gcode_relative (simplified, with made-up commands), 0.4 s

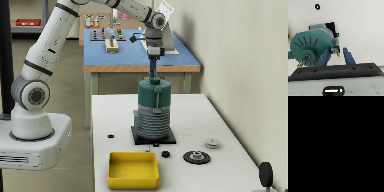R 485 332 971, 0 0 -100, -12 99 0, 43. Base. Camera 558 -1609 1531, -5 95 -32, 100 6 3

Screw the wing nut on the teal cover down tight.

G91 G1 X-0.3 Y0.0 Z0.3 A-0.2 B0.0 C13.0 S7.4
